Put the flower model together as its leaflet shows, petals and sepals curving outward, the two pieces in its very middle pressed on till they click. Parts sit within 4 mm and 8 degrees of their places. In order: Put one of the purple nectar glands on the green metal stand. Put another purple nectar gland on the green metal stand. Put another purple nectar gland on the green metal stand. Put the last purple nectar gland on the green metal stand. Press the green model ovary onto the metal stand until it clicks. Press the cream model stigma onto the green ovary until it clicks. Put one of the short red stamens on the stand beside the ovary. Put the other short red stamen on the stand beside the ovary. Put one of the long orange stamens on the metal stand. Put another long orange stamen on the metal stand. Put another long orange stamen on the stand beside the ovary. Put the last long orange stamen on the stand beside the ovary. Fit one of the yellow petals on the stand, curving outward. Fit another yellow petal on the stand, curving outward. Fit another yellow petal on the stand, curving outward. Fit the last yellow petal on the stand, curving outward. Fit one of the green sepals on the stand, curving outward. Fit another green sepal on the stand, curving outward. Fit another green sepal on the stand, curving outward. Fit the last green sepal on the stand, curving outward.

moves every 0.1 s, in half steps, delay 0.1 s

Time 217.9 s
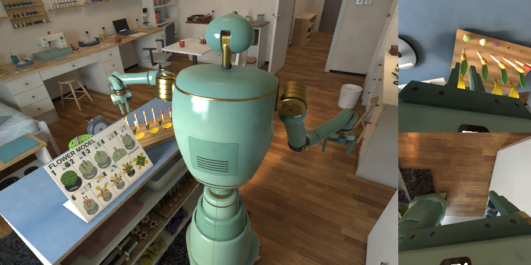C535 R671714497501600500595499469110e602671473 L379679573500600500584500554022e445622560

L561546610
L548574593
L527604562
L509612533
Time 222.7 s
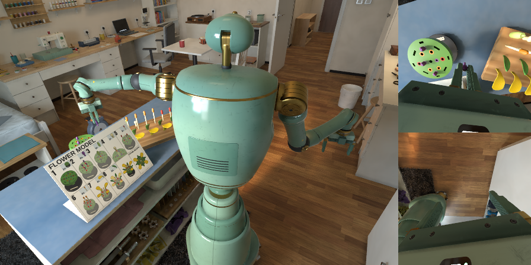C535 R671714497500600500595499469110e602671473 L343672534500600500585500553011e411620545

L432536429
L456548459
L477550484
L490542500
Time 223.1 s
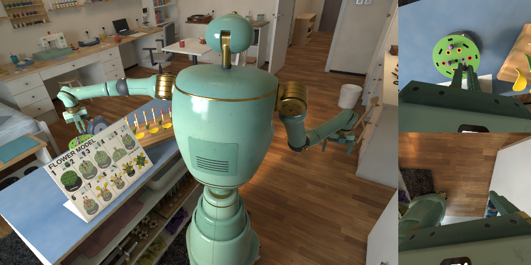C535 R670714497500600500595499469110e602671473 L331677519501600500585499552011e398621532

L491526502
L491514502
hold
hold
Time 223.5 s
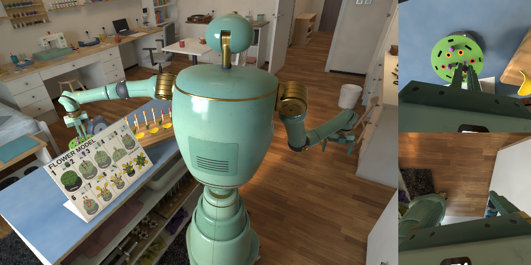C535 R671714497501600500595499469110e602671473 L330682518500600499585500552011e398624530

hold
hold
L493508503
hold
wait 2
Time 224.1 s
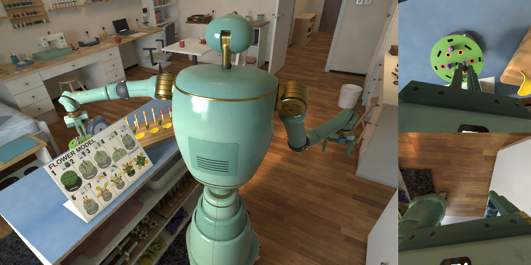C535 R671714497501600500595499469110e602671473 L330682518500600500585500552011e398624531

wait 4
L493508503500500498500
L493510503502500498500
L491514502
L492518500
L492520500
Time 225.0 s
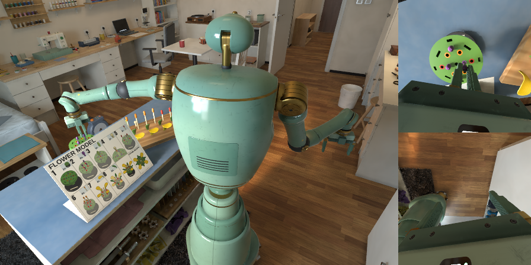C535 R671714497501600500595499469110e602671473 L331683518500600501585499552011e398624530

L491520502
L491520502
L491520502
L491520502
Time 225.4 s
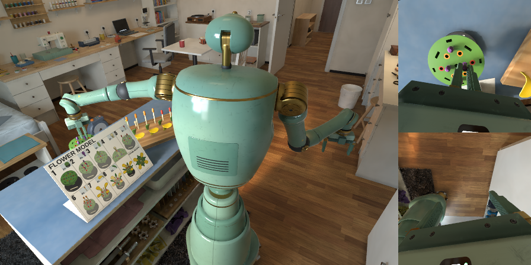C535 R671714497501600500595499469110e602671473 L331685518500600501585499552011e398625530

L491520502
L491518502
hold
hold
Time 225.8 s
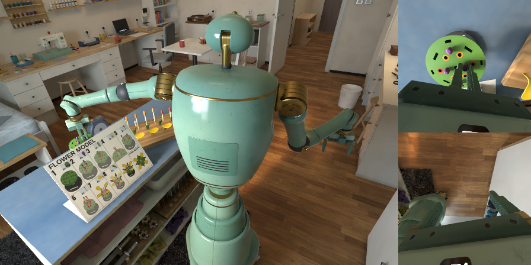C535 R671714497501600500595499469110e602671473 L331688518500600501585499552011e398626529

hold
L491508502498500498511
hold
hold
hold
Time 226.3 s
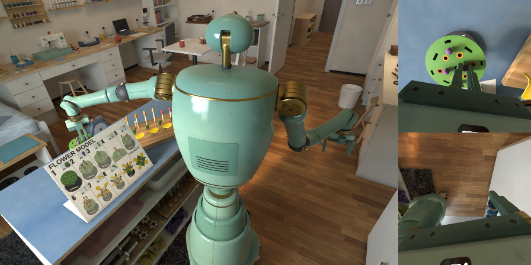C535 R671714497501600500595499469110e602671473 L331688518501600501585499552011e398626529

hold
hold
L491502502
L491488502
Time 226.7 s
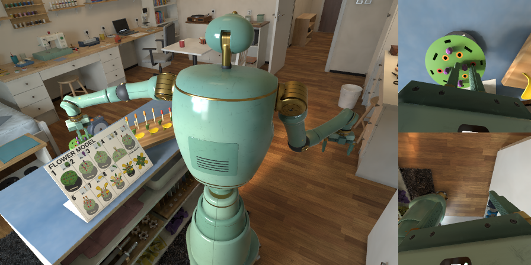C535 R671714497501600500595499469110e602671473 L331688518501600501585499552022e398626529

L497476514
L514468538
L532470567500500500512
L546484593
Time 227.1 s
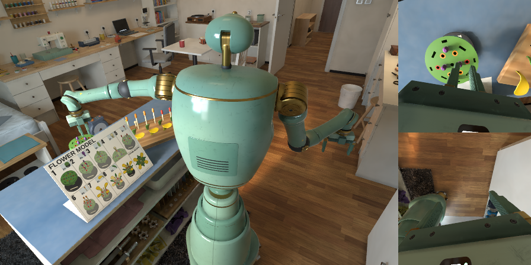C535 R671714497501600500595499469110e602671473 L334681523501600501585499552022e400624533

L554500605498498500500
L557508610
L557508610
L557508610
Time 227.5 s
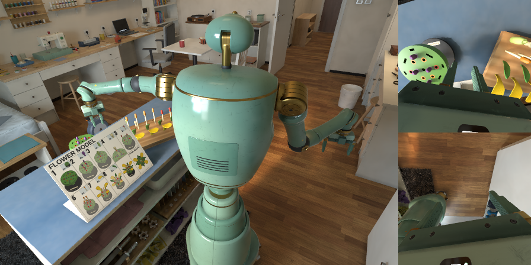C535 R671714497501600499595499469110e602671473 L346680543500600500585500553034e413623545

L557508610500500500500
L557510610
L556518611
L551532606
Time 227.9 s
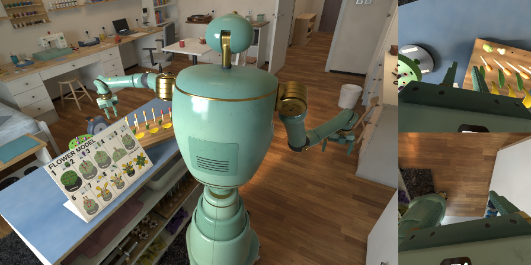C535 R671714497501600499595499469110e602671473 L359680565500600500585500553034e425622553

L544554592
L528584566
L513596542
L504582528500502498500
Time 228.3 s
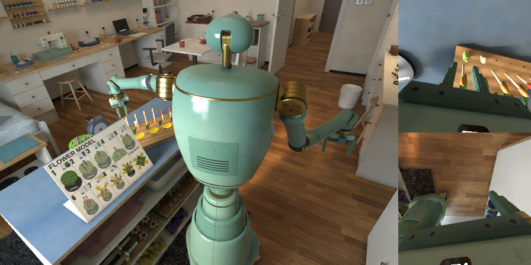C535 R671714497500600499595499469110e602671473 L368692580500600500584500554034e429626554

L501558521
L502538519500506498500
L501526521
L501518521
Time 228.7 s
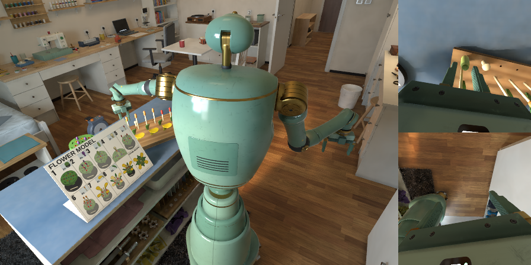C535 R671714497500600500595499469110e602671473 L369700581500600500584500554034e427631551

hold
hold
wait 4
L499526520
L501540523
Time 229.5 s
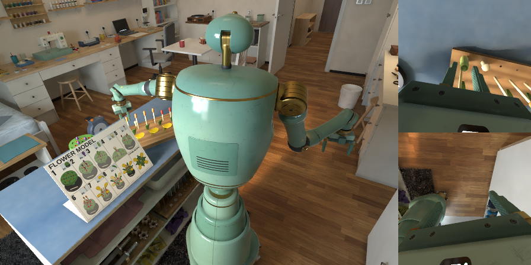C535 R671714497501600500595499469110e602671473 L369701581500600500584500554034e427632550

L503548523501506496500
L506548526501508496500
L506540526
L506528528499506496466
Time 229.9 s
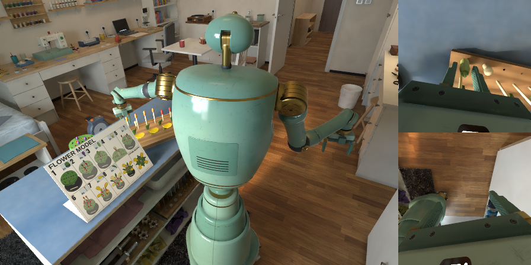C535 R671714497501600500595499469110e602671473 L369706581500600500584500554034e424635548

hold
L508518528501508496500
hold
hold
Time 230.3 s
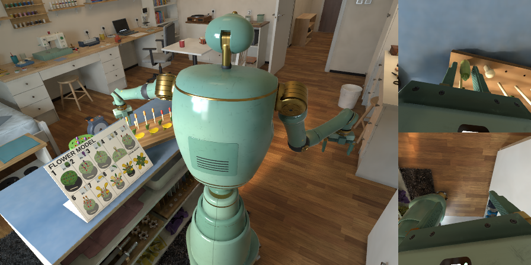C535 R671714497501600500595499469110e602671473 L369708581500600500584500554034e423635547

hold
L506514526
L505498524498506498500
L499476520498504498500
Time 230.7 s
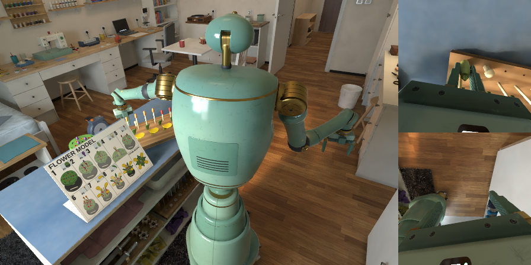C535 R671714497501600500595499469110e602671473 L369708581500600500585500553022e423635547

L491444510498502498500
L481420494500500498500
L462418460498498500500
L445432428
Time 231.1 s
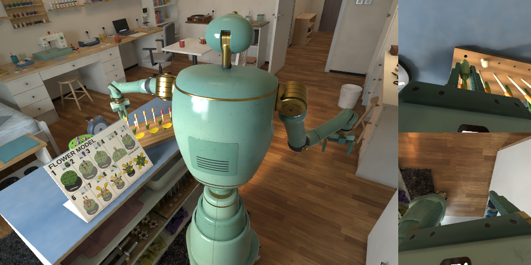C535 R671714497501600500595499469110e602671473 L368694579500600501585499553022e427629552

L433450407
L427462397
L426468395
L424468392
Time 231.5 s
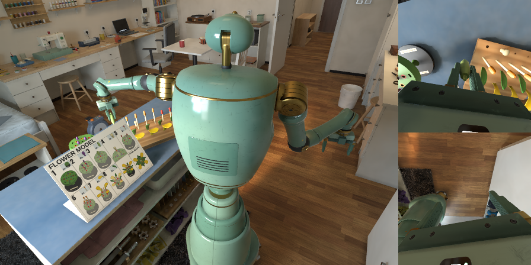C535 R671714497501600500595499469110e602671473 L355682559500600500585500553022e424624552

L424468392
L424468392500502500500
L424470394
L426472395
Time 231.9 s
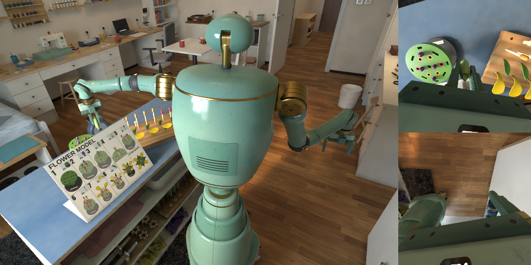C535 R671714497500600500595499469110e602671473 L341675536500600500585499553022e411621545

L427486397
L435506409
L454532442
L475548476
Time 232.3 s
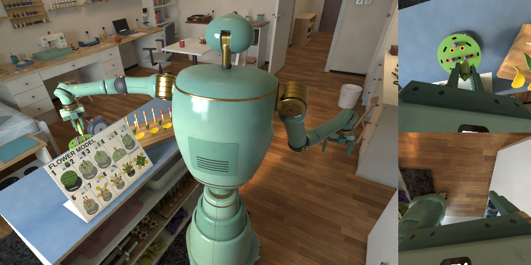C535 R671714497500600500595499469110e602671473 L329672516501600500585499553022e397618532

L488542497
L491528502
L491516502498500500500
hold
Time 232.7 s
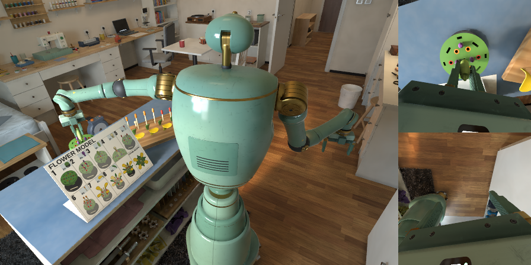C535 R671714497500600500595499469110e602671473 L328678514500600500585500553022e395620528

hold
hold
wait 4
L492510500
L492512500500500498500
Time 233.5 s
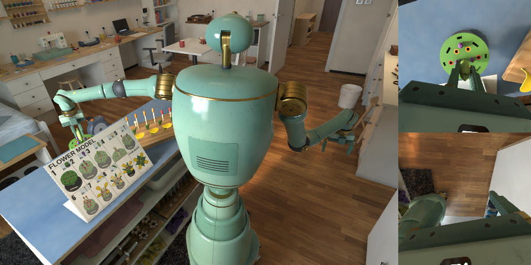C535 R671714497501600500595499469110e602671473 L328678514500600500585500553022e395621528

L492516500
L492518500
L491520502
L491520502
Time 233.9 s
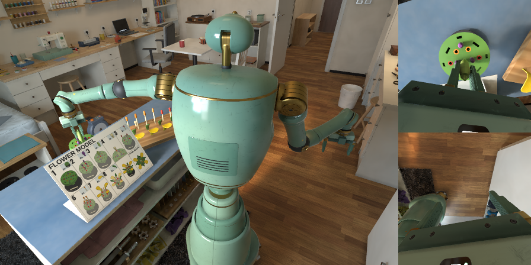C535 R671714497501600500595499469110e602671473 L328680514500600500585499552022e395621527

L491520502
L491520502
L491520502
L491520502
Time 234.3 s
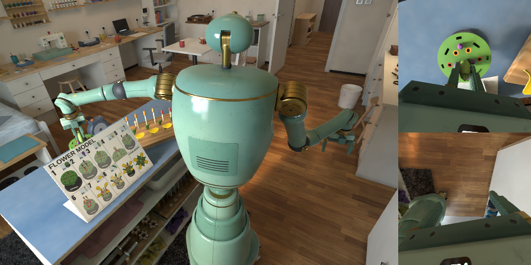C535 R671714497501600500595499469110e602671473 L328683514500600500585500552022e395622527

L491522502
L491524502
L491524502
hold
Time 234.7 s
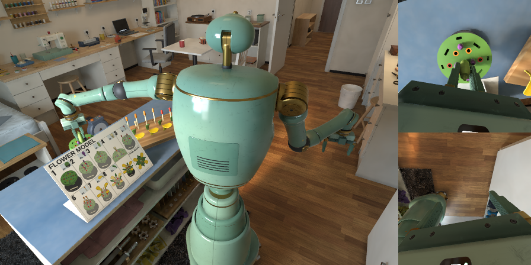C535 R671715497500600500595499469110e602671473 L328683514500600501585500552022e395623526

L491516502
L491512502
L491506502
hold
L492504500
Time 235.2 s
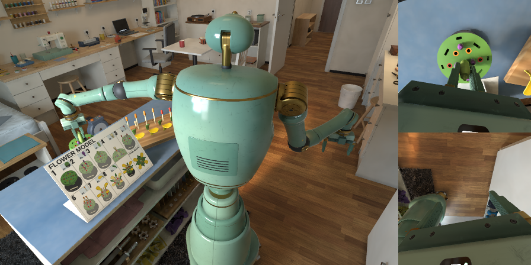C535 R671714497501600500595499469110e602672473 L328683514500600500585500552022e395623527

hold
hold
L492504500498500498511
hold
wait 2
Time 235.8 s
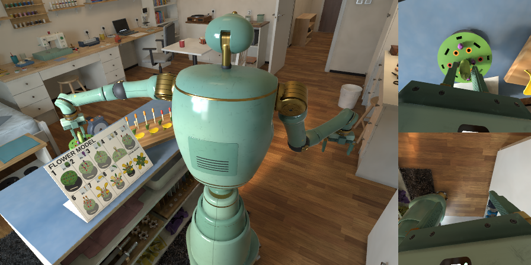C535 R671714497501600500595499469110e602671473 L328683514500600500585500552033e395623527

L491506504
L491492502
L491468502
L495434505
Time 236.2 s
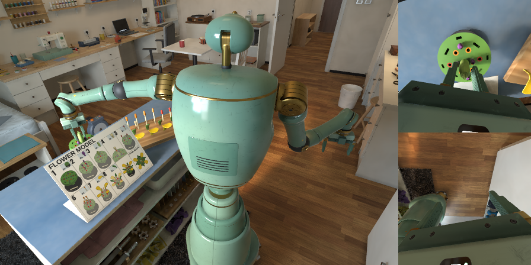C535 R671714497501600500595499469110e602671473 L328681514501600500585500552033e395622527

L502414517
L524422547
L547450581
L563490601
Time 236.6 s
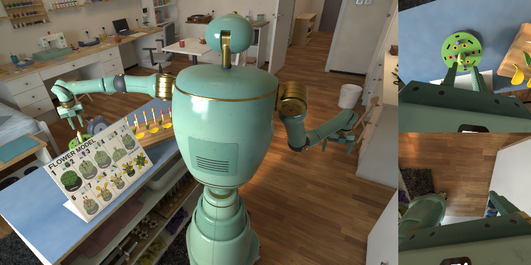C535 R671714497501600500595499469110e602671473 L331665517501600500585500552033e398615533

L568518608
L568534606
L568540608498498500500
L569542608
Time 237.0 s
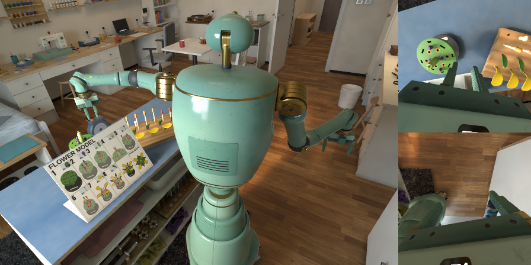C535 R671714497501600499595499469110e602671473 L345665538500600500585500552033e413616547

L568540606
L568540606
L566542605
L566542605
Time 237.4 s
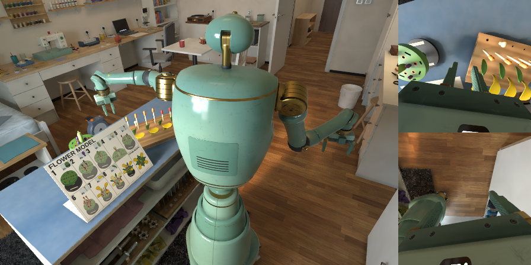C535 R671714497501600499595499469110e602671473 L361673559500600499585500553033e429620555

L564546605
L561556602
L553572592
L537594570
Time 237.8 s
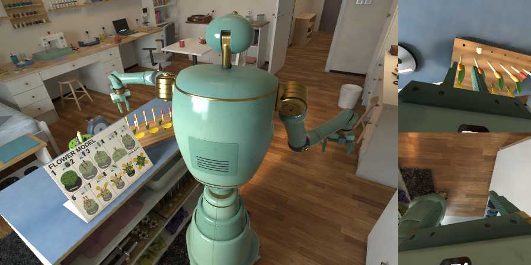C535 R671714497501600500595499469110e602671473 L375681580500600499585500553033e438623558

L520604546
L506594528
L501570521502502498500
L500546516
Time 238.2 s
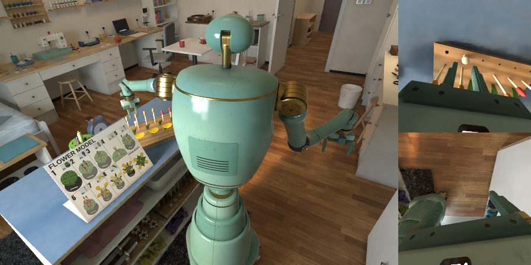C535 R671714497500600500595499469110e602671473 L381699589500600499584501554033e437631555

L502530517
hold
hold
L498512516
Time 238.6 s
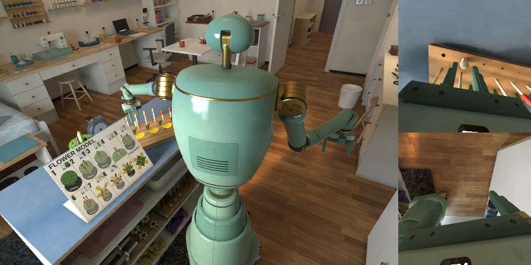C535 R671714497500600500595499469110e602671473 L382704589500600500584500554033e436634553

L500522516
L502534517500504498500
L502540519
L501538521
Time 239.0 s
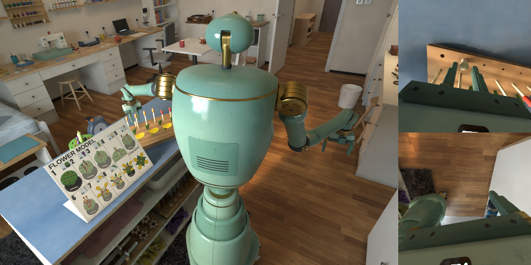C535 R671714497501600500595499469110e602671473 L382706589500600500584500554033e435635552

L503530521498504498500
L506522520498506498467
L505516522
hold
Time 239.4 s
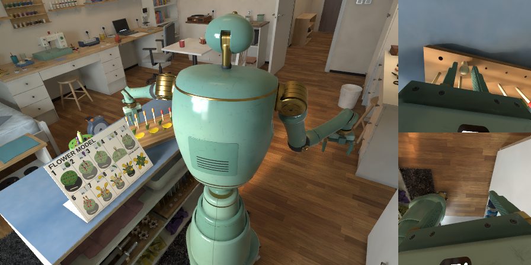C535 R671714497501600500595499469110e602671473 L382710589500600500584500554033e433637551

hold
hold
hold
hold
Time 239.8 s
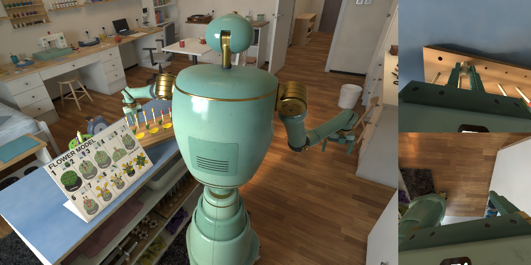C535 R671714497501600500595499469110e602671473 L382710589500600500585500553021e433637551

hold
L504512519
L502498519500502498500
L498478516
L495442513498500500500
L489412504
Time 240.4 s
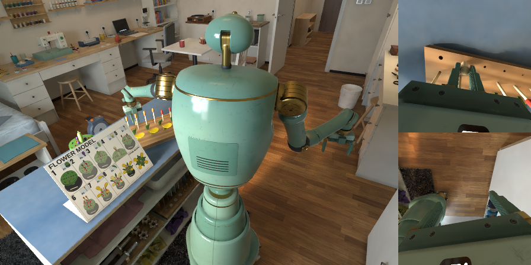C535 R670714497501600500595499469110e602671473 L382707590500600501585500553021e435635552

L480394489
L469392472
L452410448
L437428426
